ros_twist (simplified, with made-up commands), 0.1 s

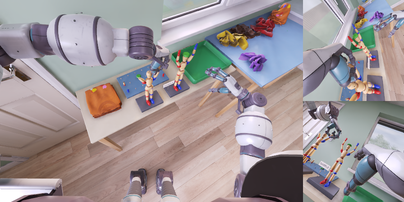R 590 -353 894, 56 66 -50, 33 38 87, 119, tips 21 -14 152, 30 130 154, 6 130 154. L 568 -31 1021, 5 6 -100, -84 54 -1, 0, tips 24 -42 132, 33 -68 135, 9 -56 79. Base. Camera 121 0 1508, 47 0 -88, 1 -100 0

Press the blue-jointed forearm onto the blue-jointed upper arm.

right_twist: {linear: {x: 0.000, y: 0.000, z: 0.000}, angular: {x: 0.00, y: 0.00, z: 0.00}}
right_gripper: {position: 0.119}
right_thumb: {thumb_x: 0.000, thumb_y: 0.000, thumb_z: 0.000}
right_index: {index_x: 0.000, index_y: 0.000, index_z: 0.000}
right_middle: {middle_x: 0.000, middle_y: 0.000, middle_z: 0.000}
left_twist: {linear: {x: 0.005, y: -0.006, z: -0.013}, angular: {x: 0.00, y: 0.00, z: 0.00}}
left_gripper: {position: 0.000}
left_thumb: {thumb_x: 0.000, thumb_y: 0.000, thumb_z: 0.000}
left_index: {index_x: 0.008, index_y: 0.013, index_z: -0.011}
left_middle: {middle_x: 0.000, middle_y: 0.000, middle_z: 0.000}
cmd_vel: {linear: {x: 0.000, y: 0.000}, angular: {z: 0.00}}
